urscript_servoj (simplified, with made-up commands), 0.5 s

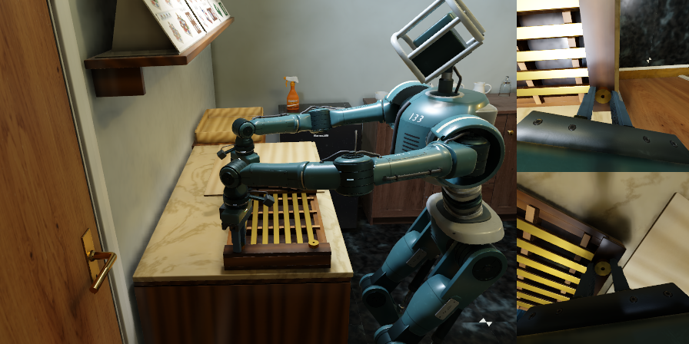R joints 78 15 -68 49 69 -96 170, 617 -157 72, 0 0 -100, 65 -76 0, 27. L joints 92 24 -102 52 -81 82 -170, 617 223 72, 0 0 -100, 28 96 0, 27. Torso joints 379. Base. Camera 511 1215 708, 4 -92 -39, -100 -3 -4
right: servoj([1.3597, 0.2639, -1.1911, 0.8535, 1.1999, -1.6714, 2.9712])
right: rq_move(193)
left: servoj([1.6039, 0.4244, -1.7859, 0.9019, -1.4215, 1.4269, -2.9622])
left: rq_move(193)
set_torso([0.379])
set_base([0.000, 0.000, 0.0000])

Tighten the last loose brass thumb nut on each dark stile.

right: servoj([1.3594, 0.2636, -1.1902, 0.8526, 1.1992, -1.6715, 2.9799])
right: rq_move(165)
left: servoj([1.6038, 0.4237, -1.7859, 0.9009, -1.4214, 1.4272, -2.9714])
left: rq_move(167)
set_base([0.000, 0.000, 0.0003])
